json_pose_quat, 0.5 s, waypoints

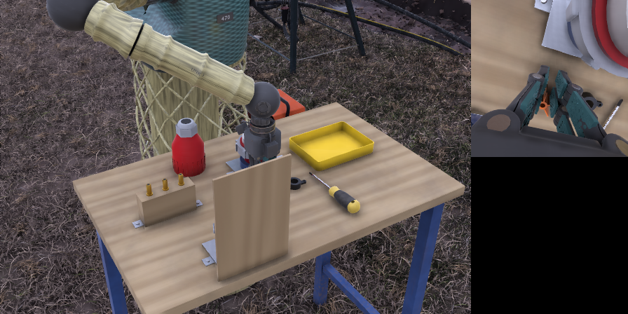R 714 -218 38, 0 1 -100, 7 100 1, 14. Base. Camera 1723 -943 913, -71 45 -54, 55 84 -2
{"arm": {"position": [0.714, -0.218, 0.038], "rotation": [0.000, 0.037, 0.999, 0.006], "gripper": 0.014}, "base": [0.000, 0.000, 0.000]}

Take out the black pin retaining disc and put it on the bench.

{"arm": {"position": [0.702, -0.212, 0.156], "rotation": [-0.001, 0.130, 0.992, 0.005], "gripper": 0.054}}
